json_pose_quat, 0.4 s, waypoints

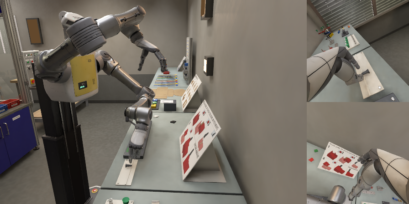R 541 -25 1334, 0 0 -100, 100 0 0, 104, tips 9 -10 133, 25 112 135, 7 113 135, -11 113 131. L 473 -176 903, -19 -9 -98, -25 97 -4, 10, tips 15 -32 134, 17 -69 135, 6 -47 80, -11 -44 71. Base. Camera 878 -979 1475, -31 90 -30, 95 32 -3
{"right": {"position": [0.541, -0.025, 1.334], "rotation": [0.001, -0.707, -0.707, 0.001], "gripper": 0.104, "thumb": [0.009, -0.010, 0.133], "index": [0.025, 0.112, 0.135], "middle": [0.007, 0.113, 0.135], "ring": [-0.011, 0.113, 0.131]}, "left": {"position": [0.473, -0.176, 0.903], "rotation": [0.102, 0.121, -0.987, 0.032], "gripper": 0.010, "thumb": [0.015, -0.032, 0.134], "index": [0.017, -0.069, 0.135], "middle": [0.006, -0.047, 0.080], "ring": [-0.011, -0.044, 0.071]}, "base": [0.000, 0.000, 0.000]}

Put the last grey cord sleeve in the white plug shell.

{"right": {"rotation": [0.000, -0.707, -0.707, 0.001]}, "left": {"position": [0.461, -0.183, 0.872], "rotation": [0.101, 0.121, -0.987, 0.033], "thumb": [0.016, -0.032, 0.134], "index": [0.016, -0.069, 0.135]}}
